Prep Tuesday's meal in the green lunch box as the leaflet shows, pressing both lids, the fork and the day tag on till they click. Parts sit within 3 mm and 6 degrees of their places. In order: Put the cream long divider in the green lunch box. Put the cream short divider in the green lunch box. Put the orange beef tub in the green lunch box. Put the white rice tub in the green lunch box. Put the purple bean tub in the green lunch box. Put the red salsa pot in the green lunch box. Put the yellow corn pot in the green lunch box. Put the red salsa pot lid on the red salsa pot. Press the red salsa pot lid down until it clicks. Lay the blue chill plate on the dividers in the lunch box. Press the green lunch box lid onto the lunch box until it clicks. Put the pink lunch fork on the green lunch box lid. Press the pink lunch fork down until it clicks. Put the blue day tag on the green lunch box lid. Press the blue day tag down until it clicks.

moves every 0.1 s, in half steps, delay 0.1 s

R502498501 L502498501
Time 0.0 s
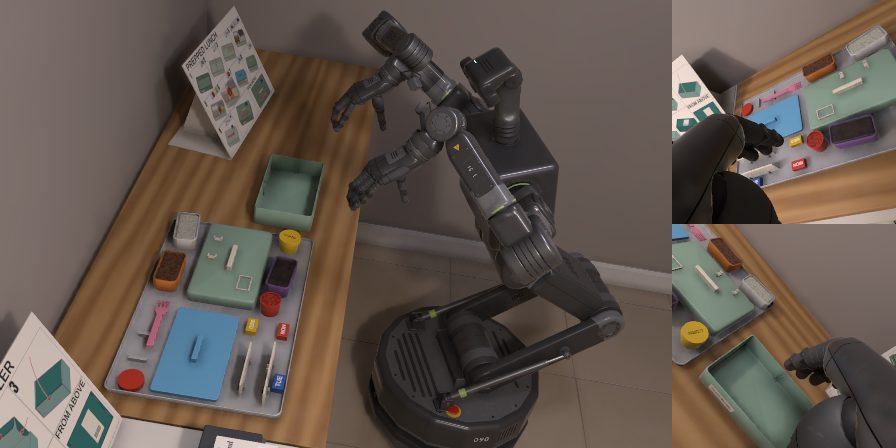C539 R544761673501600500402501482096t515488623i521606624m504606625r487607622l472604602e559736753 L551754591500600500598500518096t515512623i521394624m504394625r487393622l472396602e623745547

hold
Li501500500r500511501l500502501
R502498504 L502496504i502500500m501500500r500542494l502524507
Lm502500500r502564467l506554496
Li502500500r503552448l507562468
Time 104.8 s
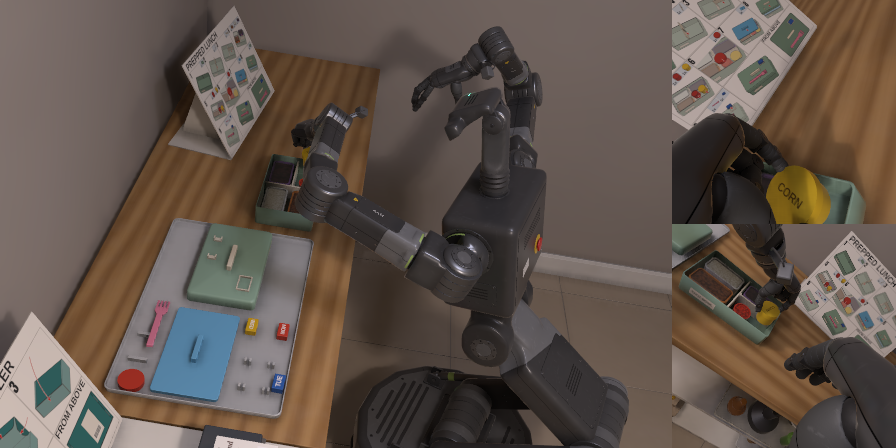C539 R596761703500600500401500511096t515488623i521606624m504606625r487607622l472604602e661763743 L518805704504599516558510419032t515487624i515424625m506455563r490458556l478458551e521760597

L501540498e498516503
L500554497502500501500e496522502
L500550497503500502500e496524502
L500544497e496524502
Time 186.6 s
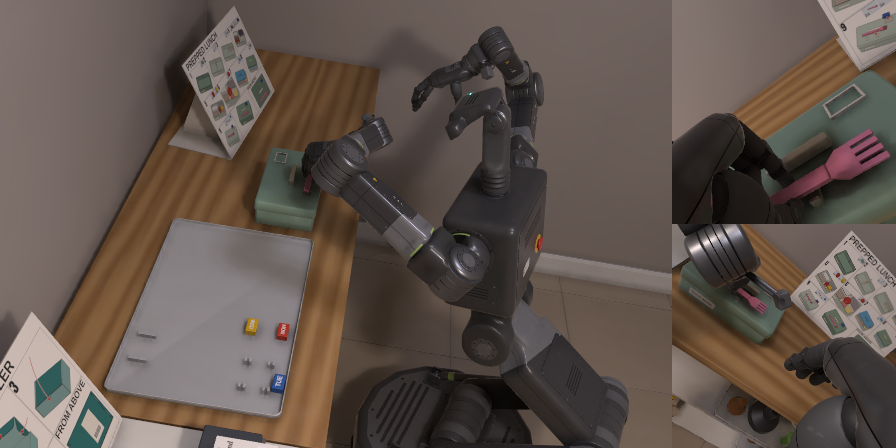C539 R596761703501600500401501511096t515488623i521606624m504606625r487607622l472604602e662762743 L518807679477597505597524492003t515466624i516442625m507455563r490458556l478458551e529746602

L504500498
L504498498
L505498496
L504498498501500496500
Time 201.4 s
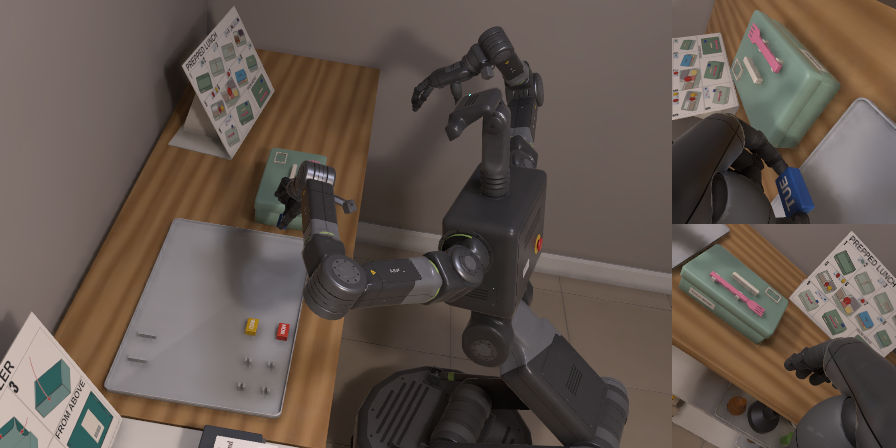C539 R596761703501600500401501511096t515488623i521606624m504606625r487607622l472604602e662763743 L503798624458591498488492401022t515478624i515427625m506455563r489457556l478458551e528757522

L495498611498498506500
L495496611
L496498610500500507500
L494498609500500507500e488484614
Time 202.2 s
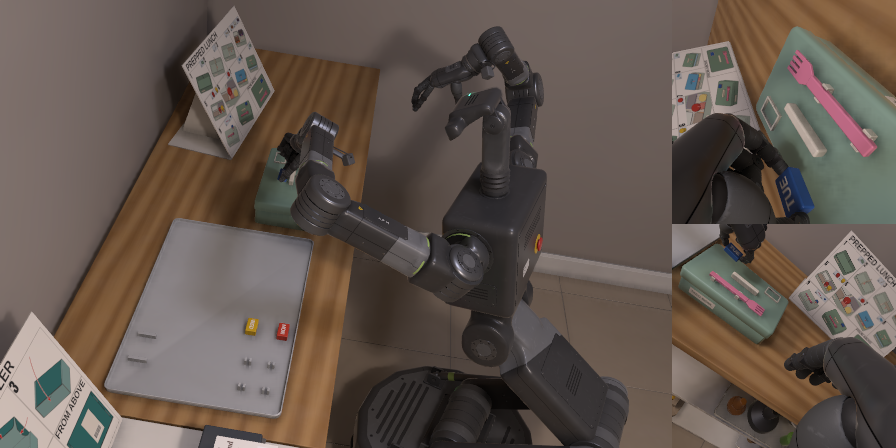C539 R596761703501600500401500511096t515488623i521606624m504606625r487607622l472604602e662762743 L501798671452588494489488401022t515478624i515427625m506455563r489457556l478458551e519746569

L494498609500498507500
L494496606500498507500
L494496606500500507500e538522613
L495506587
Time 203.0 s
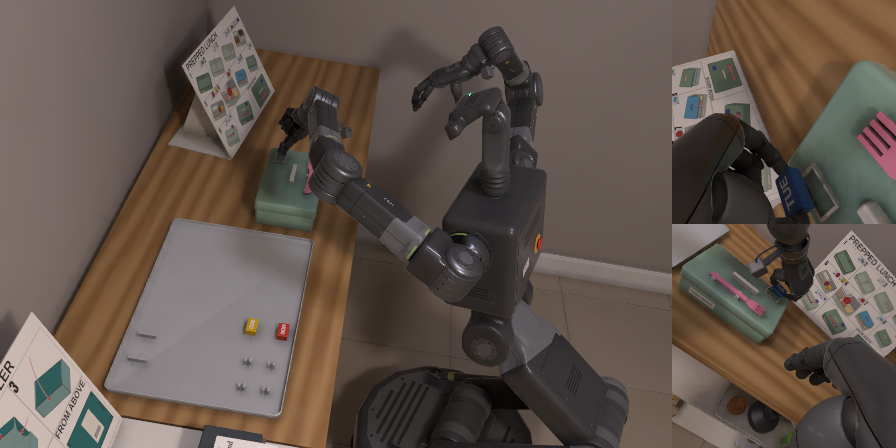C539 R596761703501600500401501511096t515488623i521606624m504606625r487607622l472604602e661762743 L499802704448585492491485402022t515478624i515427625m506455563r489457556l478458551e528755607

hold
L501498498502500501500
hold
hold
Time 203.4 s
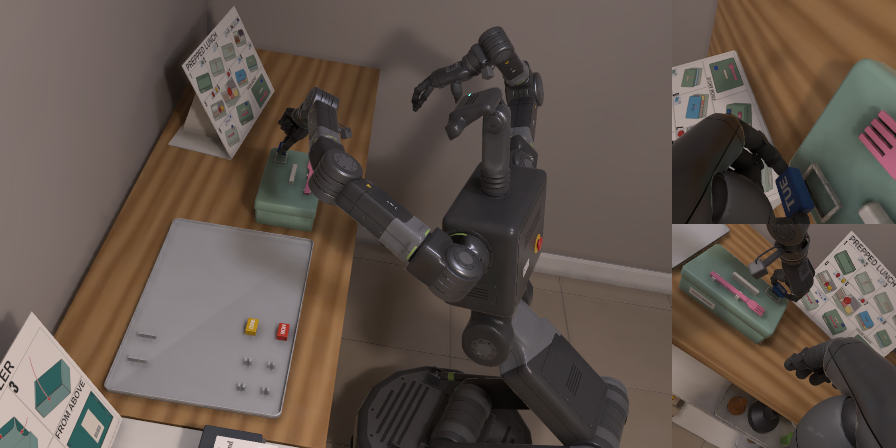C539 R596761703500600500401500511096t515488623i521606624m504606625r487607622l472604602e661762743 L499802705447585492491485402022t515478624i515427625m506455563r489457556l478458551e528755607

hold
hold
L502496494
L501496491
hold
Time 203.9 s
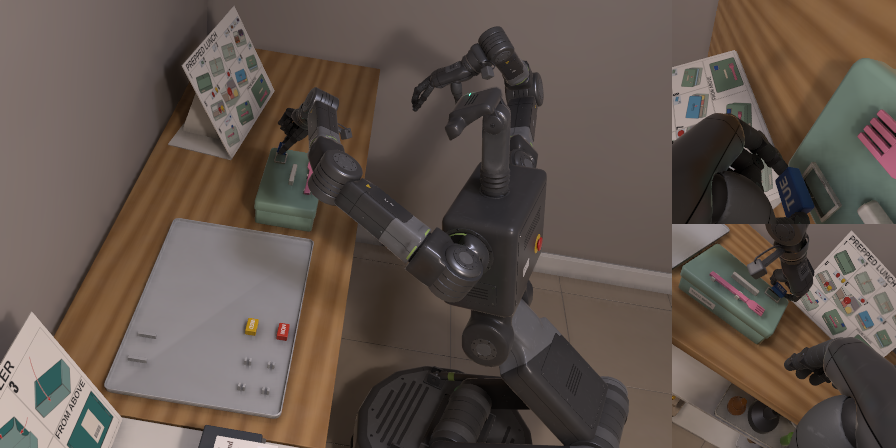C539 R596761703500600500401500511096t515488623i521606624m504606625r487607622l472604602e661762743 L499802704447585492491485402022t515478624i515427625m506455563r489457556l478458551e528755607

hold
hold
L500504497
L499510494499502502500e494518501
L499514494e492524497
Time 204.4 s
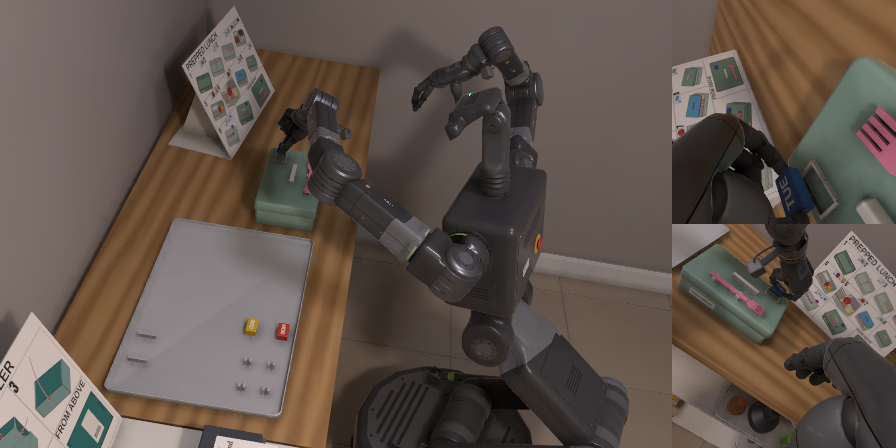C539 R596761703500600500401500511096t515488623i521606624m504606625r487607622l472604602e661762743 L499803704447585492491485401022t515478624i515427625m506455563r489457556l478458551e527755606

L501514496e493524500
L501514496e496516502
L501508498
L503502500
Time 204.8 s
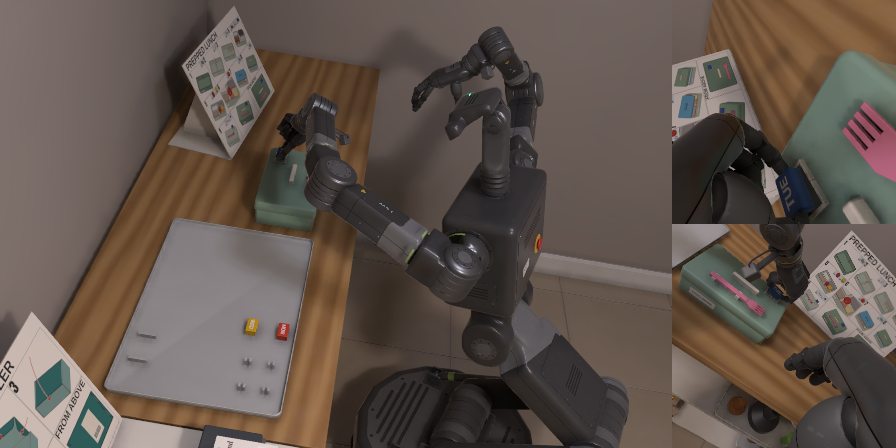C539 R596761703501600500401501511096t515488623i521606624m504606625r487607622l472604602e661762743 L498806703447584492490485402022t515478624i515427625m506455563r489457556l478458551e526760606

L506500502e501512506
L506498502501500498500e498520506
L504500501505500493500
L501500498509500484500
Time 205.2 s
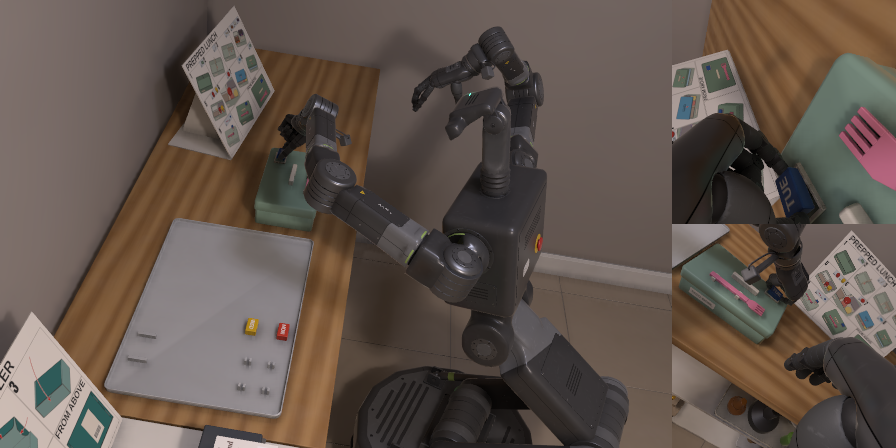C539 R596761703501600500401500511096t515488623i521606624m504606625r487607622l472604602e662762743 L499807704447584492490485402022t515478624i515428625m506455563r489457556l478458551e526762606

L498500496512500476500
L493500495515500472500
L492502494516500470500
L496500492512500479500
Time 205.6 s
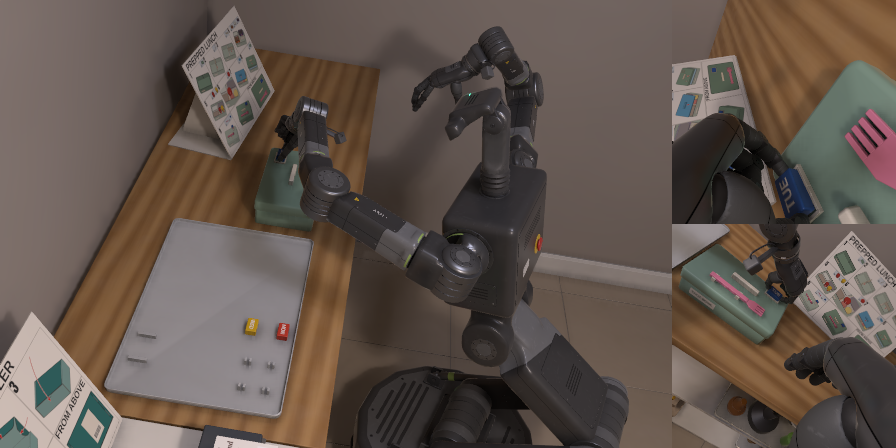C539 R596761703500600500401500511096t515488623i521606624m504606625r487607622l472604602e662762743 L498807704460592499489494401022t515479624i515429625m506455563r489457556l478458551e523766604

L499500492t502487498i501509499
L499498494
L498498496
L497498500
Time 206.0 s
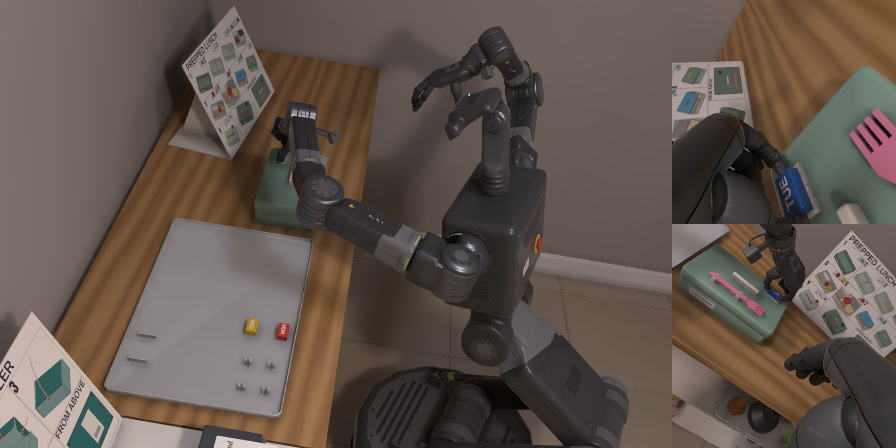C539 R596761703500600500401500511096t515488623i521606624m504606625r487607622l472604602e662762743 L498808703468595504489500401021t515477624i515427625m506455563r489457556l478458551e521769601

L499500502
hold
L501500498
hold
hold
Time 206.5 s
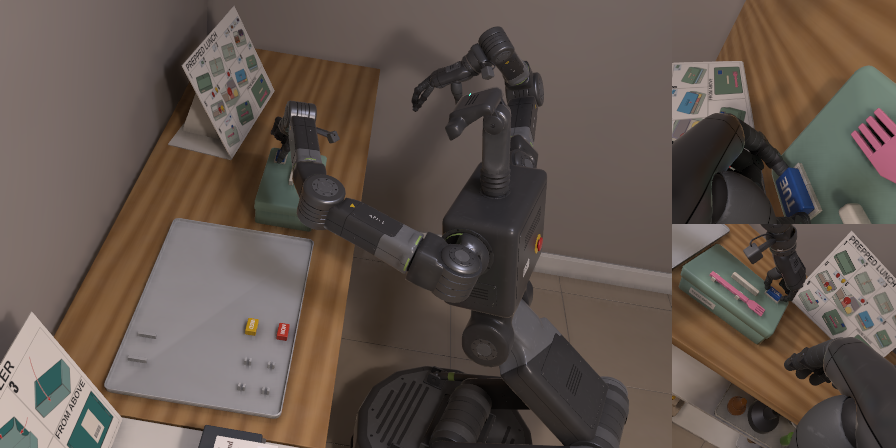C539 R596761703500600500401500511096t515488623i521606624m504606625r487607622l472604602e662762743 L498808703468595504488500401022t515478625i515428625m506455563r489457556l478458551e522769602

Lt501491498i501508498
Lt500497500i500503500
Lt500501500i500499500
Lt500501500i500498500
L501498496t500501500i500498500
L501498496t500502500i500497500
Li500498500
Lt500502500
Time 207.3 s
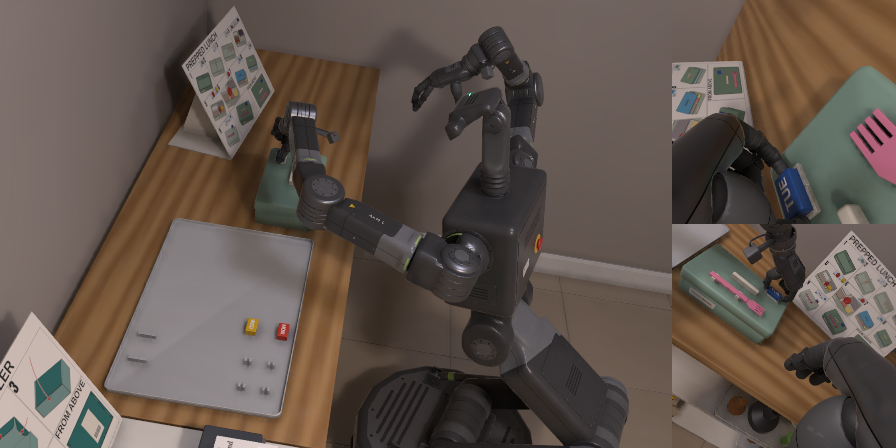C539 R596761703501600500401500511096t515488623i521606624m504606625r487607622l472604602e662762743 L498808703468595504489500401026t515481625i515425625m506455563r489457556l478458551e521769601

Lm500500501
L500490497m500501505r500501502l500501501
L500482497m500502507r500502506l501502505
L501474498m500502508r500502504l501502504
L503472500m500500506r500502506l501502504
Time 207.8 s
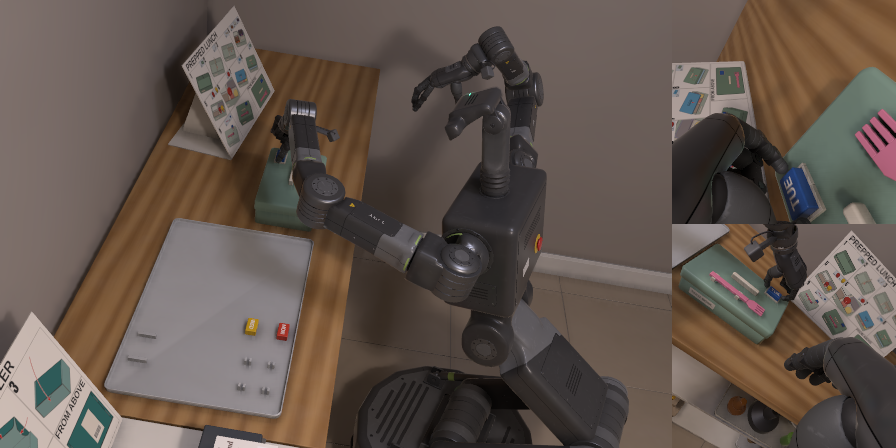C539 R596761703500600500401500511096t515488623i521606624m504606625r487607622l472604602e662762743 L498806703468595504489500401027t515482625i515424625m506457568r490458559l478460554e521768602

L502466504502500497500m500499504r500501505l500501505
L504466512507500493500
L501478520514500488500
L501492523519502484500m500500501r500500501
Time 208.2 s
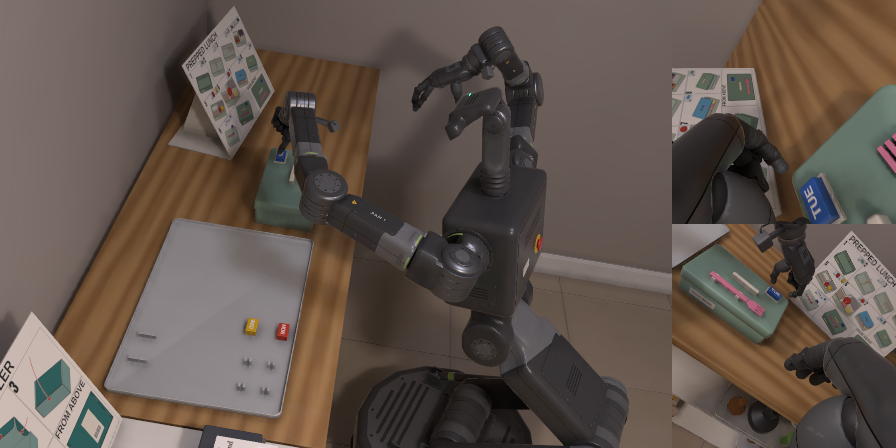C539 R596761703500600500401500511096t515488623i521606624m504606625r487607622l472604602e662762743 L498800706472596507489504401027t515482625i515424625m506456573r490460565l478461559e523766603

L499500519520502485500
L501500513515500489500
L501498506509500494500
hold
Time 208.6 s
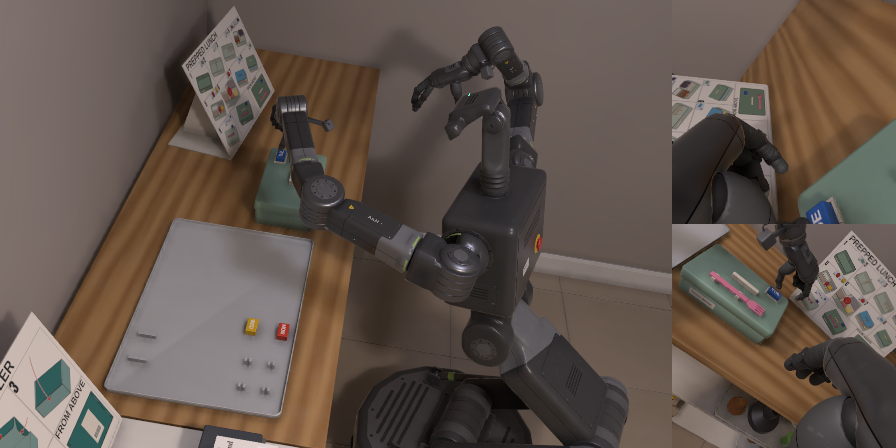C539 R596761703501600500401501511096t515488623i521606624m504606625r487607622l472604602e662762743 L498800710481596518489516402027t515482625i515424625m506456574r490460566l478461559e522771604

hold
hold
L500512497
L498524496
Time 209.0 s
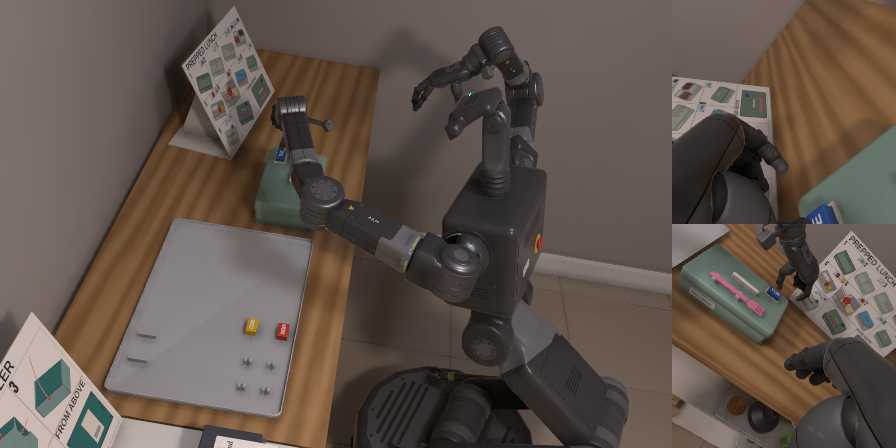C539 R596761703500600500401500511096t515488623i521606624m504606625r487607622l472604602e662762743 L498800710481596519489517402027t515482625i515424625m506456574r490460566l478461559e522772604

L498528496
L500524497e498508499
L501528498
L498528499
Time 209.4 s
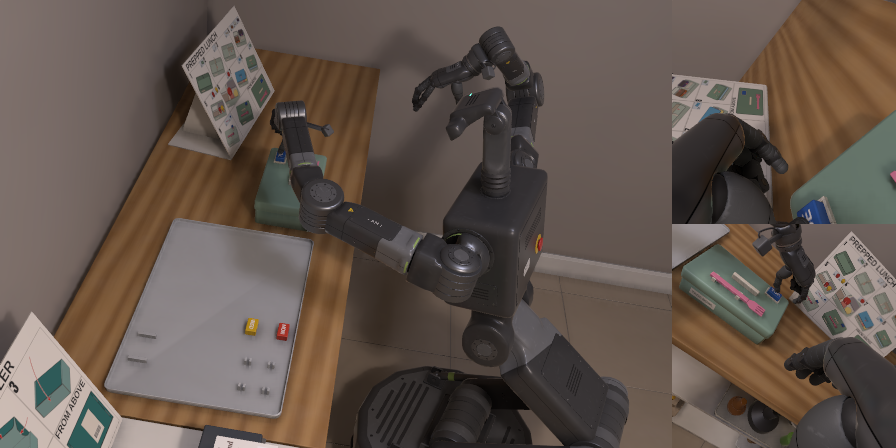C539 R596761702500600500401500511096t515488623i521606624m504606625r487607622l472604602e662762743 L498804710481596519489517402027t514482624i515424625m506456574r490460566l478461559e522773603

L497516500t502501500
L496502502t503501500
L496486502
L498472499t503501500
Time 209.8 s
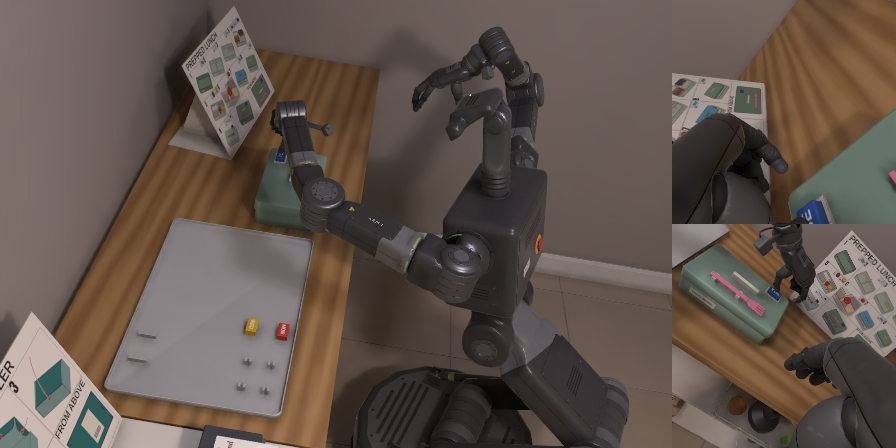C539 R596761703501600500401501511096t515488623i521606624m504606625r487607622l472604602e661763743 L498804710481597518489516402027t514482624i515424625m506456574r490460566l478461559e522773604

L502472497t501500500
L503482495502500501500
Lt499500500
hold
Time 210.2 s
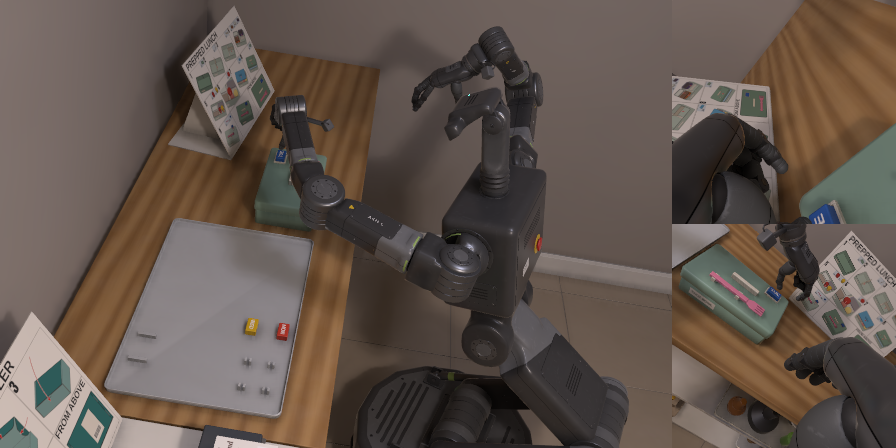C539 R596761703500600500401500511096t515488623i521606624m504606625r487607622l472604602e661762743 L498800710481596519489517402027t516482624i515424625m506456574r490460566l478461559e522771604

hold
hold
L512482484t499503500i500497500
L523462467t500509500i500491500
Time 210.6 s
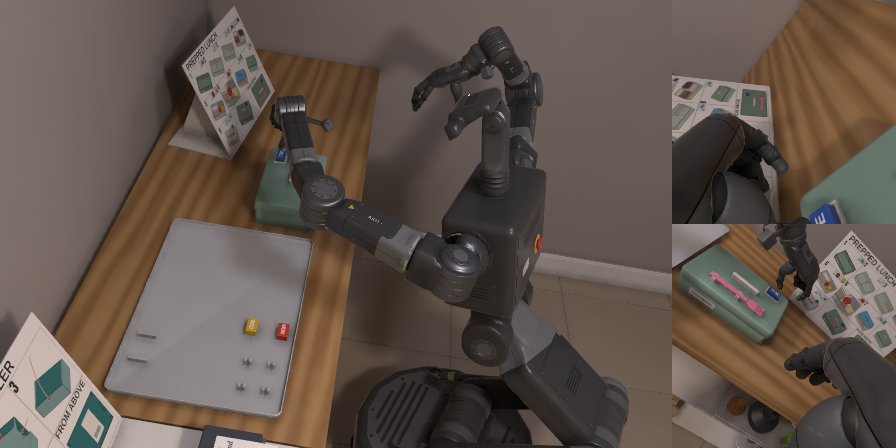C539 R596761703500600500401500511096t515488623i521606624m504606625r487607622l472604602e661762743 L498800710481596519489517402028t515482624i515424625m506456574r490460566l478461559e522771604

L532442452t500513500i500487500
L538432443e484458447
L540428440
L539430442
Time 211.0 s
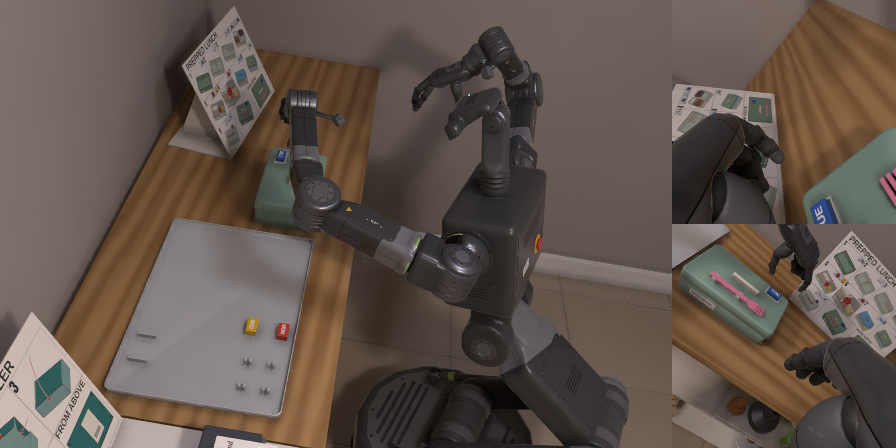C539 R596761703500600500401500511096t515488623i521606624m504606625r487607622l472604602e661762743 L505788701481596519489517402046t515495624i515411625m506456574r490460566l478461559e519765594

L532444452
L523458465
L512478479
hold
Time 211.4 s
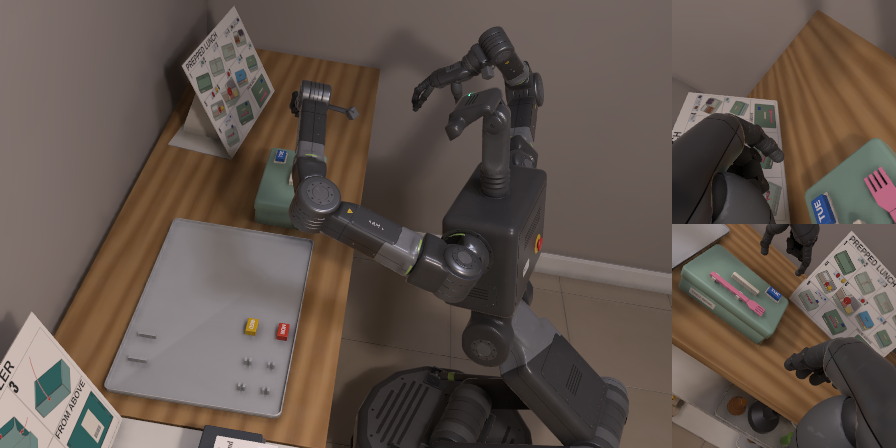C539 R596761703500600500401500511096t515488623i521606624m504606625r487607622l472604602e662762743 L510778692481596519489517402048t515496624i515411625m506456574r490460566l478461559e517759585

hold
hold
hold
hold
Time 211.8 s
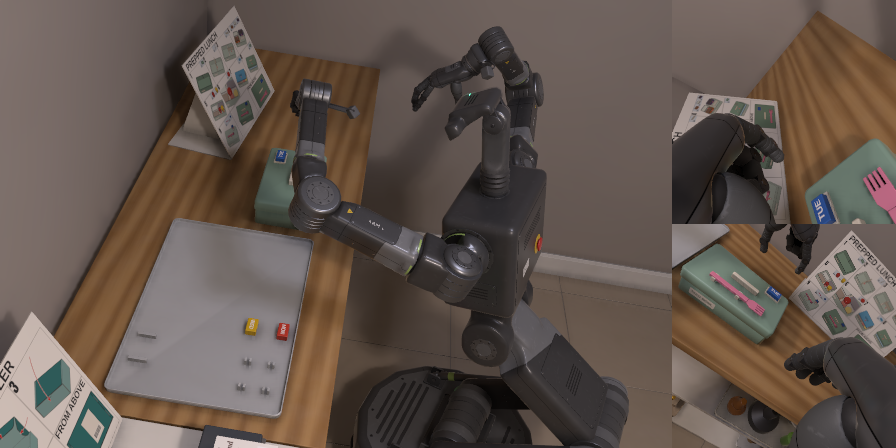C539 R596761703501600500401500511096t515488623i521606624m504606625r487607622l472604602e662762743 L510778692481596519489517402048t515496624i515411625m506456574r490460566l478461559e517758585

hold
hold
hold
hold
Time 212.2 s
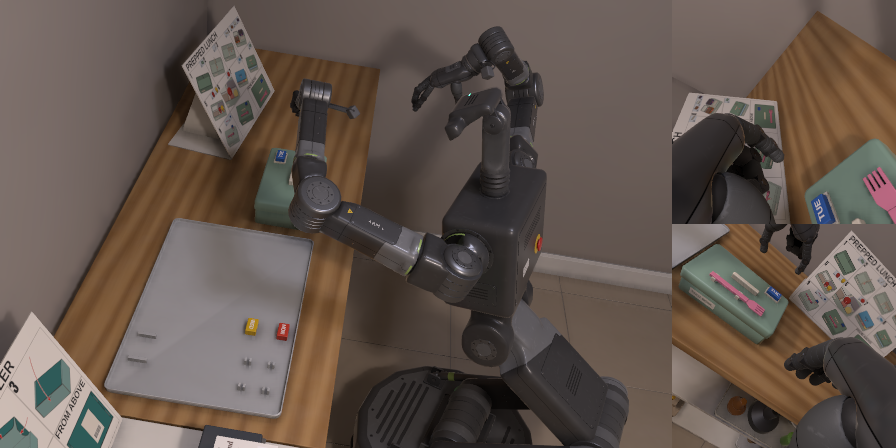C539 R596761703500600500401500511096t515488623i521606624m504606625r487607622l472604602e662762743 L510778692481596519489517402048t515496624i515411625m506456574r490460566l478461559e517758585

done
